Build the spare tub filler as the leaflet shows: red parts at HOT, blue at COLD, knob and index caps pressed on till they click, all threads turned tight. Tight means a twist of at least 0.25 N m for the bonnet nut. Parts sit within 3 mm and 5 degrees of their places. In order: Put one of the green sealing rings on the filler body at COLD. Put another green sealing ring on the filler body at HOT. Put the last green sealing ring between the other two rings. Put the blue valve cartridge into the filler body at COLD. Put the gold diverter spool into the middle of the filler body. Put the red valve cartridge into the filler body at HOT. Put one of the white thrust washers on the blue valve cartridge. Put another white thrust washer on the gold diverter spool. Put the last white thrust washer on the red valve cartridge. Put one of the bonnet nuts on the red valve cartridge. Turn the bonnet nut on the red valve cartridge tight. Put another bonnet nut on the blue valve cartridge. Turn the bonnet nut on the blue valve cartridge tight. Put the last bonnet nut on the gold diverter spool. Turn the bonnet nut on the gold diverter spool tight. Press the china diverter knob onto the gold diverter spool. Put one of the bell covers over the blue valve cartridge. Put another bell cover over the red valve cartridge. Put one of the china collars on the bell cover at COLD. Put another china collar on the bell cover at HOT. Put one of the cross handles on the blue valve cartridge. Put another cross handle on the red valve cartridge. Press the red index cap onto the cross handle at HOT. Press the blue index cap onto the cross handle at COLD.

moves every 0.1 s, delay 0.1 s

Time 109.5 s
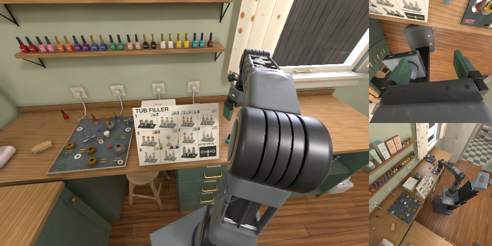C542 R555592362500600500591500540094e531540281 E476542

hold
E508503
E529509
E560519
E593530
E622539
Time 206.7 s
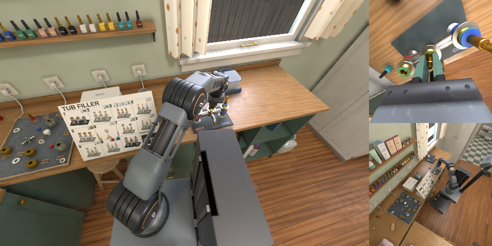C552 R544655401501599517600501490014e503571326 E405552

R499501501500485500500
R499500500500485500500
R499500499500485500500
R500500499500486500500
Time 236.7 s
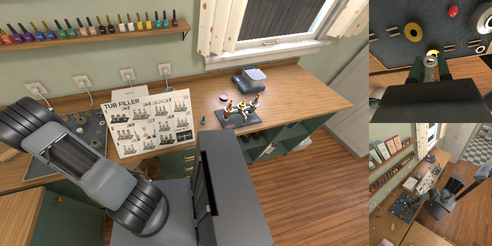C552 R358663334500600500597500523030e416566300 E405552

R559472502
R559472503499499499500
R558473503
R557474502
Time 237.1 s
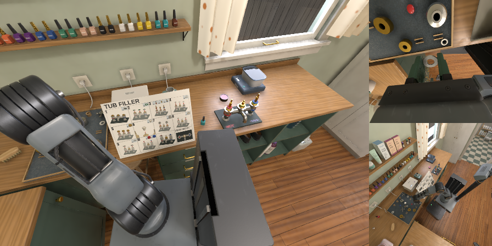C552 R383651335500600499597500524030e434549296 E405552

R555474502
R548477502
R539482502
R528487501
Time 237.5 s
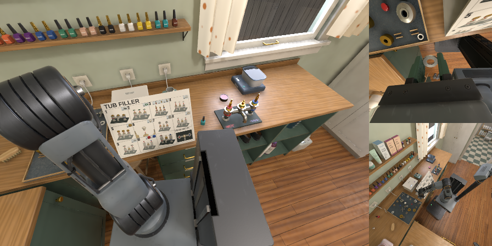C552 R405641335500600499597500524030e451540288 E405552

R517492501
R508496501
hold
hold
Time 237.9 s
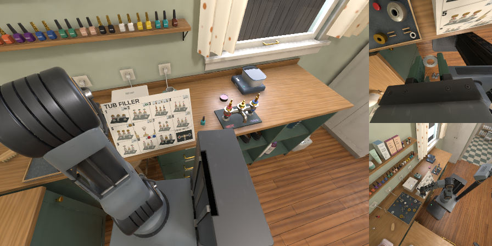C552 R411638335500600499597500524030e457538284 E405552

R500500500500499500500
hold
hold
B499500500
B494500500
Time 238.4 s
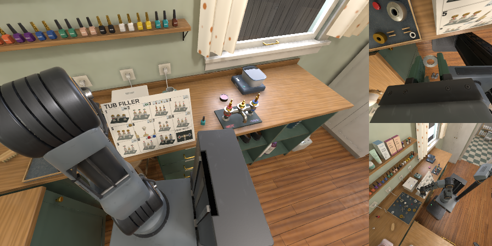C552 R411638335500600499597500525030e457538284 E405552

B485500501
B473500501
B462500501
B453500501
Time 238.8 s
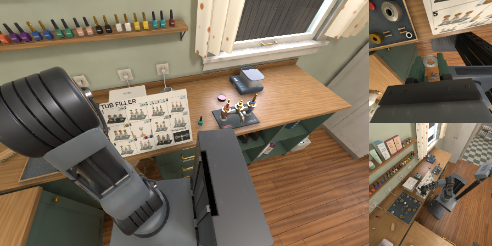C552 R412638335501600499597500525030e457538284 E405552

B446500502
B439500502
B435500502
B432500502
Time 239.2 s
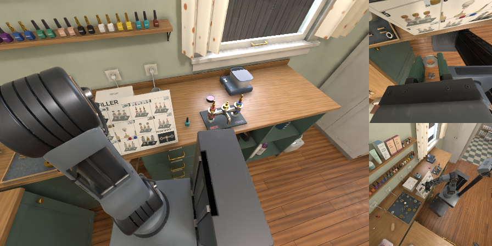C552 R411638335500600499597500525030e457538284 E405552

B433500502
B434500502
B438500502
B443500501
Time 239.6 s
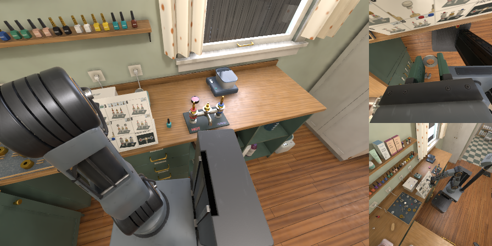C552 R411638335500600499597500525030e456538284 E405552

B451500501
B460500501
B470500501
B481500500
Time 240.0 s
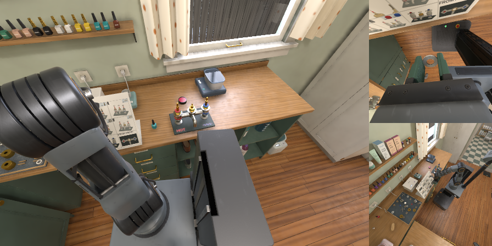C552 R411638335500600499597500525030e458538284 E405552

hold
hold
hold
hold
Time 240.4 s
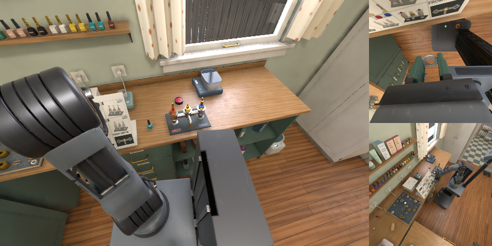C552 R411638335500600499597500525030e457538284 E405552

hold
hold
R508500505
R519500510
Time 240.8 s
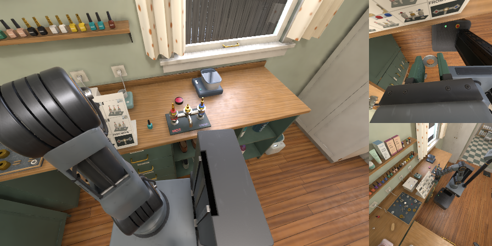C552 R411638335500600499597500525030e457538284 E405552

R532499518
R542499524
R550499528500499500500
R554499530
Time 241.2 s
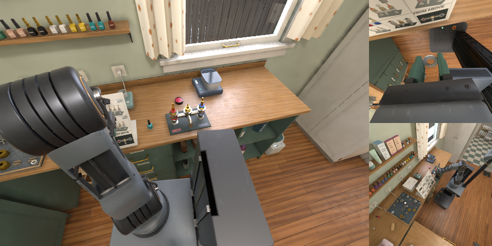C552 R424638342500600499597500525030e460538285 E405552

R556499531
R556499531
R556499531
R556498531
